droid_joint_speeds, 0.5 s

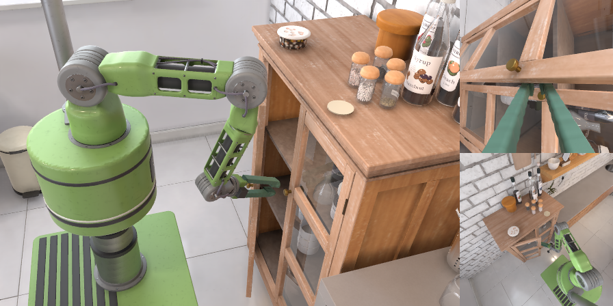R joints 20 84 117 -36 -76 -102, 625 -7 809, 80 32 -50, 48 14 86, 14. Torso joints 155. Camera 136 -1078 1898, 23 75 -62, 96 -28 2

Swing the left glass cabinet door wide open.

[-0.15, -0.18, 0.46, 0.21, 0.14, -0.11, 0.90, 0.000]
